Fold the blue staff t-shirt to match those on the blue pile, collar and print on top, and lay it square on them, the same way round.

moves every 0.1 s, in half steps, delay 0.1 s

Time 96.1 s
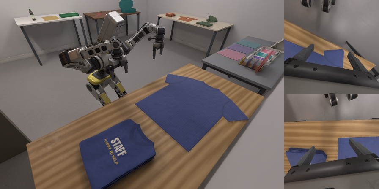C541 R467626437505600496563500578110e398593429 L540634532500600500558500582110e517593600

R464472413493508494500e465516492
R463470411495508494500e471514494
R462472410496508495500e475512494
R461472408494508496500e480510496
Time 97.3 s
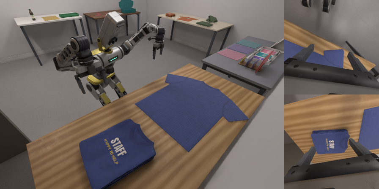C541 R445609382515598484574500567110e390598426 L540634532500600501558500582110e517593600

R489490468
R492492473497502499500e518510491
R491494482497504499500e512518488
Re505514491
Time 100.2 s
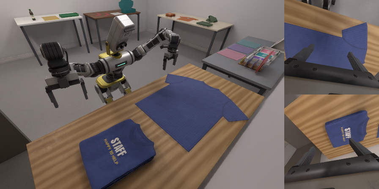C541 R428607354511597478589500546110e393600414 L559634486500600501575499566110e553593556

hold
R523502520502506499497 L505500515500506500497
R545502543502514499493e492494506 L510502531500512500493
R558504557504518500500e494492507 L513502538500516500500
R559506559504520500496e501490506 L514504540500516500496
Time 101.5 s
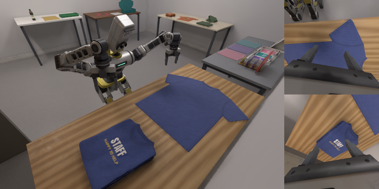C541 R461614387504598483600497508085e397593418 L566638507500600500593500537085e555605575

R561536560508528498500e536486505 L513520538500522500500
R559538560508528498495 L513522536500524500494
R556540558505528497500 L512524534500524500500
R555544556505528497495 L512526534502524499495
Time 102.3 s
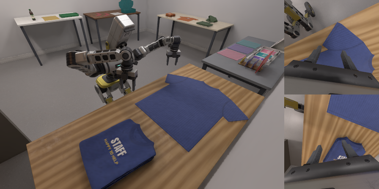C541 R485633411500600491594497467065e412589419 L572648522500600500600500504064e555620587

R537554542508528498500 L508532521500524500500
R536552538506526499495 L507532519500522500494
R530554536506526499500 L505534515500522500500
R527554534505528497495 L504534514500522500496
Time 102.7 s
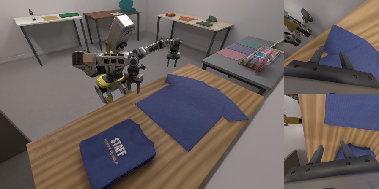C541 R493644420499600496586498449055e420589420 L573655526500600500599500487053e555627590

R525554530505526497500 L504534509502522499500
R523552529505524497496 L503534507500522500495
R518554525504520500500e525506501 L502534504500520500500
R515554522502514499497 L499534503500518500497
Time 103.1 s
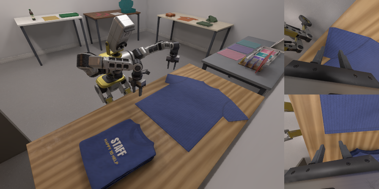C541 R498655427500600500574500433046e426591419 L574663528500600500596500471044e554632593

R514560520500510500500 L501538502
R512564516500508500496 L500542500
R509566514500508500500 L500546500500496500500
R506564513500508500497 L500550500500494500495
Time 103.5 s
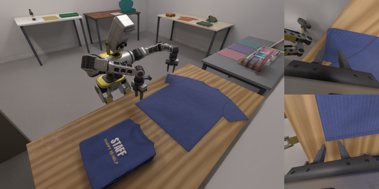C541 R500668431500600500569500428039e431594419 L574671529500600500594500465041e553636594

R505562511500506500500 L500550500
R506556508500506500500e522514499 L500544500500496500500
R503534505e512506501 L500526500
Re503500501 L500510500
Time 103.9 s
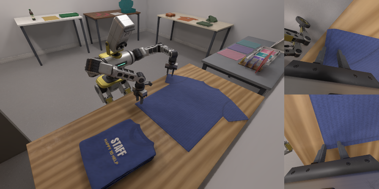C541 R501681433499600500565500424036e436598418 L574681529500600500595500469036e552639596

hold
hold
R499502498
R501510497 L502508499
R501518497 L502518499
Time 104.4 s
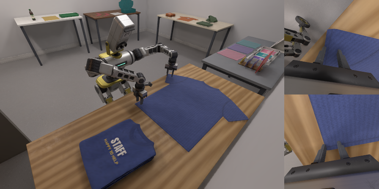C541 R501681433500600500565500424036e437598418 L574682529500600500595500469036e551639596

R502522499 L502522499
R502520499 L502518499
R502516499 L502514499
R500510500 L500508500
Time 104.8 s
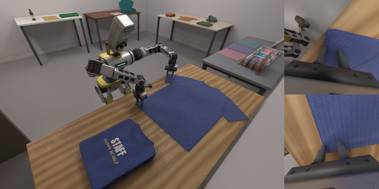C541 R502685432500600500565500424036e438600418 L574685528500600500595500469036e551639596

R500510500
hold
hold
R500508500502500499495 L500506500500500500495
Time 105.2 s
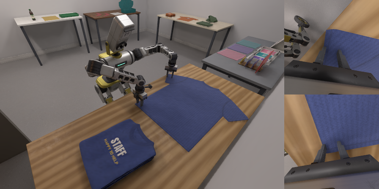C541 R502686432500600499565499424036e439600418 L574686528500600500595500469036e551639596

R500506500
R498506501501500502500
L501504502
R498506501501500502496 L501504502501500502495
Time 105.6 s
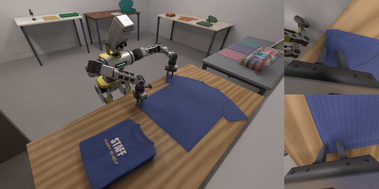C541 R502686432501600500565499424031e438600417 L574686528500600500595500469031e551640596

hold
L500504500500500500500
hold
R498506501501500502495 L500504500500500500496
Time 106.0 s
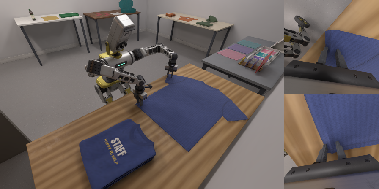C541 R502686432501600500565499424027e438600417 L574686528500600500595500469026e551640596

R498508501
L500506500
R498506501
R498506501501500502495 L500504500500500500495
hold
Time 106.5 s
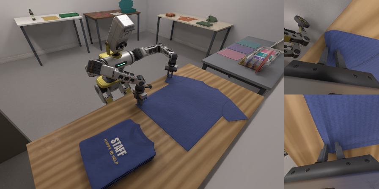C541 R502686432501600500565499424018e438600417 L574686528500600500595500469018e551640596

R498508501
hold
R498506501501500502495 L500506500501500502495
hold
hold
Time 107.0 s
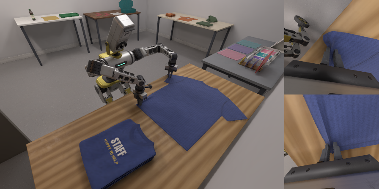C541 R502686432500600499565499424013e438600417 L574686528500600500595500469013e551640596

R498508501 L500504500
R498508501500500500496 L500504500500500500496
hold
hold
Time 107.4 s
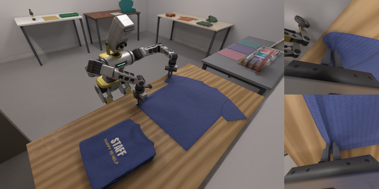C541 R502686432501600499565499424009e438600417 L574686528500600500595500469009e551639596

R498506501
R498506501501498502497 L500506500500500500497
hold
L501506502500500500503
hold
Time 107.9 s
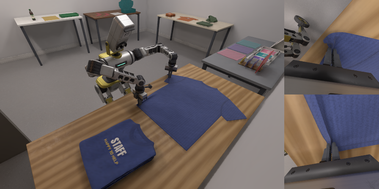C541 R502686432501600499566499425005e438600417 L574686528500600500595500469004e551640596

L498504501501500502495
R498508501
L500506500
hold
R498506501
hold
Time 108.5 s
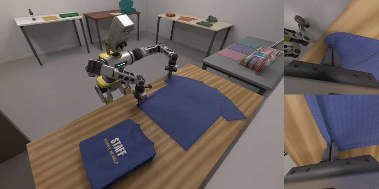C541 R502686432501600499566499425005e438600417 L574686528500600500595500469003e551639596

hold
R498508501
hold
hold
R498506501
hold
hold
R498508501 L501504502
hold
hold
R498506501 L500506500
hold
hold
hold
R498508501
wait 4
R498506501
hold
hold
L500504500
R498508501
hold
hold
L501506502
R498506501
hold
hold
R498508501
hold
hold
hold
R498506501
hold
hold
hold
R498508501
L500504500
hold
L500506500
R498506501
hold
hold
hold
R493500508503500501500 L495500509
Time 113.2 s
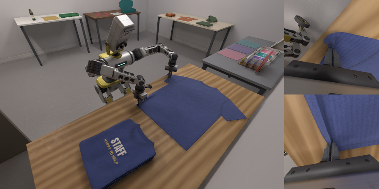C541 R502686432501600499566499425005e438600417 L574686528500600500595500469003e551639596

R487494515 L490494516
R484486518501502502500 L487488519
R485484520501502502500 L485486520502500499500
R485486520 L486486522e487510515
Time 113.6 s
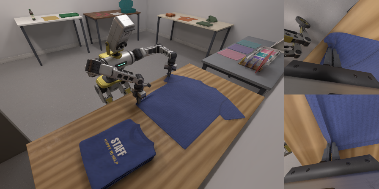C541 R499684435500600500565500424005e437599418 L572684531500600500595500469003e549642598

R483492521 L484488523e483512519
R482494524501500502500 L483490526e481514520
R481494526 L483490526
R480496527 L482490528
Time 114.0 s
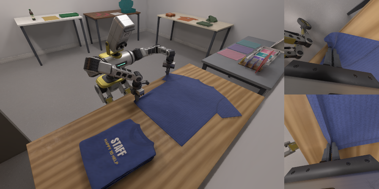C541 R496682440499600501565501424005e435596418 L569681536500600500595500469003e546645602

R480496527 L481490529
R480496527 L481490529e476514520
R479496530 L479490530e474506521
R477498531 L479490530e472506524
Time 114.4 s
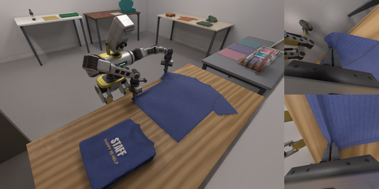C541 R492681446499600501565501424005e433594420 L565679543500600500595500469003e541649605

R477496531 L479492530e472504520
R479498530 L480492532e470502521
R479498530 L478492533e466502522
R478498533 L477492531e464502526
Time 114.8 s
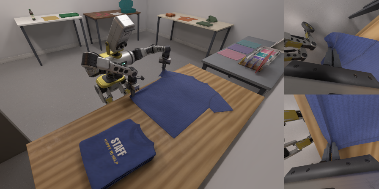C541 R487681452499600501565501424005e432591421 L560677549500600500595500469003e535650610

R476498533 L479494530e465500523
R478498533 L480494532e461498525
R479498530 L480494532e458492524
R479498530 L479496530e457490522
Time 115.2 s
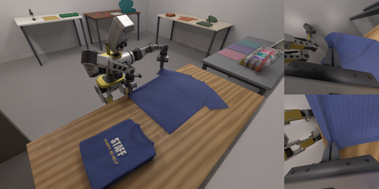C541 R482680459499600501565501424005e431588424 L556676556500600500595500469003e527650615

R479498530 L478496528500500500500e457492520
R479500530 L481496529e456490519
R481500529 L481498529e453486518
R482500528 L481500526e451482519
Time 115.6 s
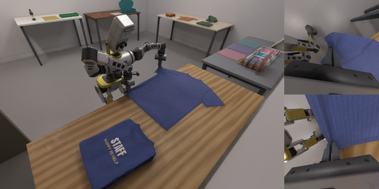C541 R477680465499600501565501424005e431586426 L551675562500600500595500469003e518647619

R482500528 L482500524e454478515
R483498526 L484498523e459482511
R483500521 L485498520e464490508
R491500513 L491500513
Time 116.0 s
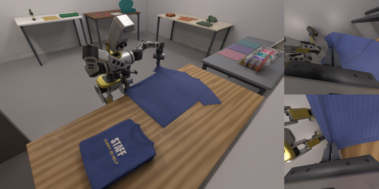C541 R474680471499600501565501424005e432583429 L547675567500600501595500469003e508643622

hold
R500500500
hold
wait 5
R503494496503500501500 L505484496500504500500e509484500
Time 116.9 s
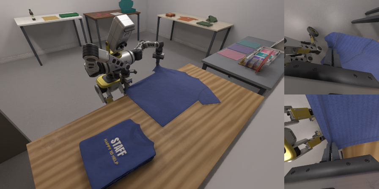C541 R473680472499600501565501424005e432583430 L547675568500600501595500469003e505643622

R506486493506500504500 L510466489500508500500e522464499
R508482489507498506500e490508487 L515458484500512500500e527458496
R508484489507498506500e491510486 L516458482500512500500e530458493
R508484489507500506500e492514484 L517458481498512501500e531460490
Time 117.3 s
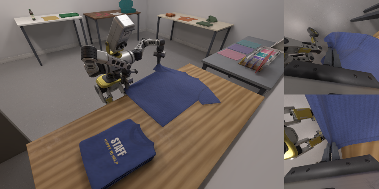C541 R474677470496600505565506425005e430584427 L549668566500600500593500463003e509637622

R510484489507500506500 L518458478500514500500e534462488
R510486489507500506500 L522460476500514500500e539464484
R510488489507500506500 L523462474500514500500e539468484
R511488486508500507500 L526466470500516500500e542470480
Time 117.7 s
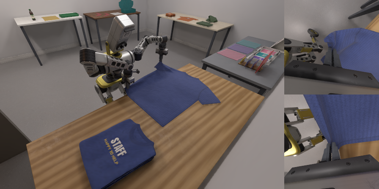C541 R476674468492599510565512425005e429587424 L553659561500600500589500454003e517629619

R511490486508500507500 L527470468501518502500e544470477
R513492485508500507500 L530472466502518504500e550470470
R513492485508500507500 L533474462504518505500e557470462
R513490485508500507500 L536474459507520506500e564476457
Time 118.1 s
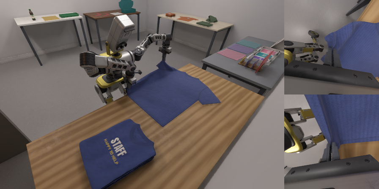C541 R479672465487598516564520426005e429590421 L559652554498600501582503443003e526623614

R513492485508500507500 L537476456507520506500e567486451
R511494486508500507500 L534482460504518505500e565502450
R509496487507500506500 L531486463503516505500e548498457
R510496489507500506500 L530488466503514505500e526466461
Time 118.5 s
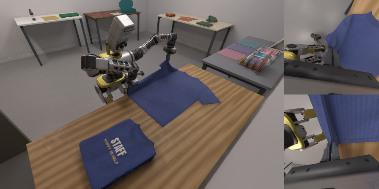C541 R481670462482596521563528427005e431593419 L567648545494600506574509433003e541620604

R512496488507500506500 L533490462504516505500e509428458
R511498486508500507500 L537494456505518506500e499406447
R513500485508500507500 L538502453505520506500e501410436
R512504483511500508500 L539508451506520508500e511434429
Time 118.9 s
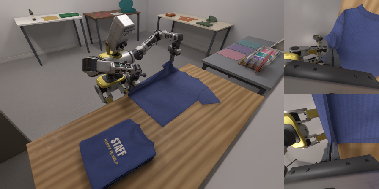C541 R484669459477594527561535429005e433596417 L574646537490599511565515425003e544607594

R514504482511500508500 L540516453504520509500e522458425
R515506484508500507500 L540524453504520509500
R513506485508500507500 L539528455504518509500
R511508486508500507500 L537530456504518509500
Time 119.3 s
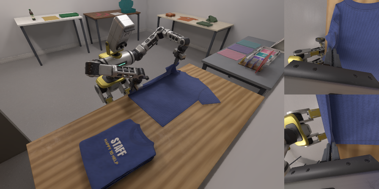C541 R487670456472590533559543432005e436600416 L582650527485597517552522417003e548596579

R511510486510500506500 L534530460504518509500
R510508489508500507500 L529532464504518509500
R508508489508500507500 L527534468503514507500
R508510489508500507500 L526534470503512507500
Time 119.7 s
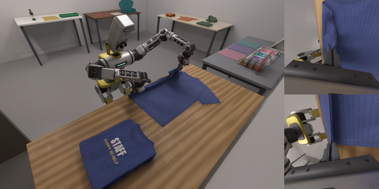C541 R489672453467586538557550435005e439605415 L589657519480596522539528412003e554597564

R508512489508500507500 L525536473503510507500
R509512491508500507500 L523538474503510507500
R507512492507500506500 L522540476503510505500
R506512493507500506500 L520542477503510505500
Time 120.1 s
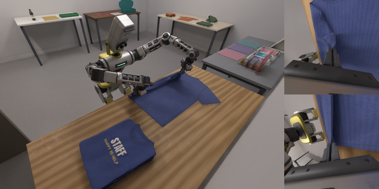C541 R491675451463582543554557438005e443609414 L594665513477594526531532410003e558601552

R504512494507500506500 L517542479503508505500
R506514495507500506500 L516540482503508505500
R505512496507500506500 L513538485503508505500
R503512496504500505500 L512536488503506505500
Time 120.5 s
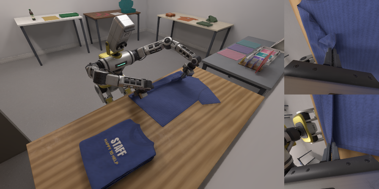C541 R492677450459578547551562441005e445613414 L598674509474592529524535409003e561607543

R503508496 L507522492
R502502499501500502500 L504508498500502500500
hold
hold
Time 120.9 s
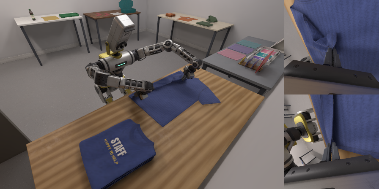C541 R492678449458577549550564442005e447616414 L599678507474591531521536409003e562611538

hold
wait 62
R502504495498500496500 L500508496497500499500
R506508490496500495505 L501516488494500496510
R508506489493500494500 L502514486493500494508
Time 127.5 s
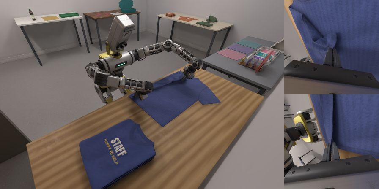C541 R493679449459578548551563442006e447616414 L599679507474592529521535409003e562611539

R508502489492500493514 L505506487493500494516
R508500489492500493500 L505500487493500494500
R508500489490500494510 L502498486493500494509
R509500491490500494500 L501500484492500493500
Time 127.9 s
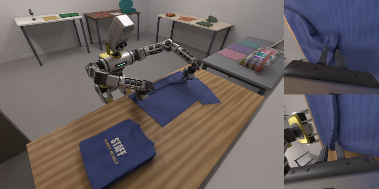C541 R495680446463582544554557438033e446614414 L600680504478594525523530407033e562611540

R511500490492500493500 L503500483492500493500
R511500486491500491500 L506498480492498493500
R514500482489500492500e499484507 L505500478492496493500
R516500482489500492500 L504500476492496493500
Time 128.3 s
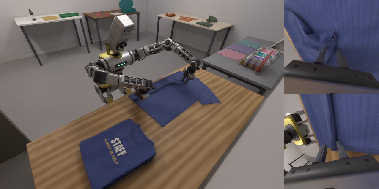C541 R497679444468587538557550435033e446613414 L601680500483597519525523406033e562610541

R520500482489500492504 L505500473492496493504
R518500478489500492500 L507498472491496491500
R518500478489500490500 L507498472489496492500
R518500478489500490500 L505498473489496492500
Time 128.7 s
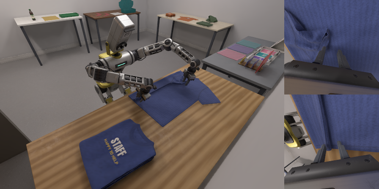C541 R501679439473591531560541431037e446610416 L602680494489599513529516406037e562609540

R518500478489500492500 L504500476492498493500
R517500481489500492500 L506498480492498493500
R516500482489500490503 L505498482492496493503
R512496483491500491500 L502492486492494493500
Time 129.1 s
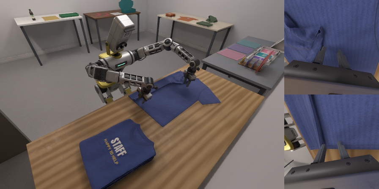C541 R505679435480595523562531428038e446609417 L603679489494600506531508405040e561609540

R508494485491500491500 L503488488493494494500
R507488486491500491500 L502482490493494494500
R507480488490500494500 L502478490493494494500
R507472488490500494500 L502472490496496495500
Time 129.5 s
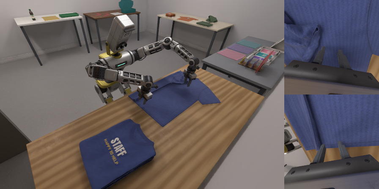C541 R506678432486598517564522426040e445607417 L604676487498600501536501407040e561607541

R507468488492500493500 L502470490496496495500
R505466487492500493500 L502466490496496495500
R504464489493500494500e489474510 L501464493494496496500
R505460491493500494500 L502462495494496496500e499492512
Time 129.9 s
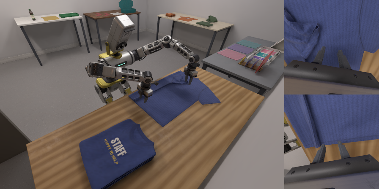C541 R508671429491599511565514425040e442603418 L604670485502600498539497408040e560604543

R505460491493500494500 L502462495496494495500e499494512
R502460490493500494500 L503464496496494495500e496492506
R500460491493500494500 L501464497496496497500
R499462494493500494500 L501464497496498497500
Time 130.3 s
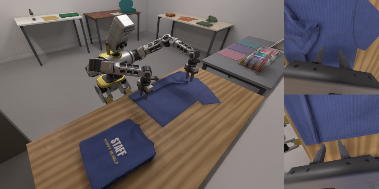C541 R508662427495600506565508425040e440598420 L605662484505600494542492410040e559602545

R500466496496500495500 L501468497496498497500
R501480497496500497500 L500480500
L500492500
R500500500
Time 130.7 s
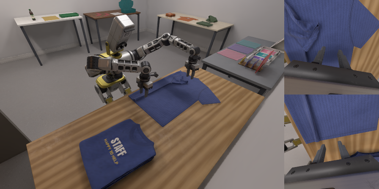C541 R508656427498600503565503424040e438595421 L605656484506599492543490410040e558600546

hold
R498500501500498500504 L498502501500498500500
R496500511500490500500 L494502511500492500500
R495500522500482500505 L491500522500486500503
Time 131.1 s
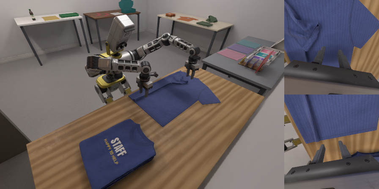C541 R508656427498600502566503425044e438595421 L604656484506599492544490411040e558600546

R492500530500478500500 L487500528501484502500
R490502531502476499506 L485502529502482504503
R490504531501472497500 L483504530502480504500
R490504531499472498506 L484504532501478502500
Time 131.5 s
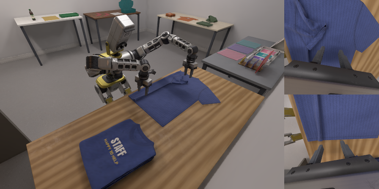C541 R506657433498600502578503437055e437595421 L602656489506600494555491417045e557599551

R491502533500470500500 L484504532501478502500
R491504533500468500506e499494503 L484504532501476502504
R491506533500468500500 L484506532502476504500
R489506534500468500507 L485508534502476504500
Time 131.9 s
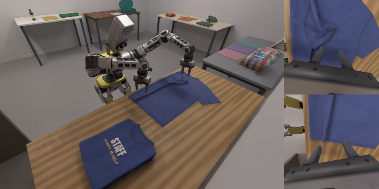C541 R504658440498600501590502457067e436594421 L598657496506600495569492428049e556598559

R491510533502466499500 L484510532502476504500
R490510531501466497507 L486510531501474502505
R490510531499466498500 L485510529501474502500
R492512530500464500507 L485512529500474504500
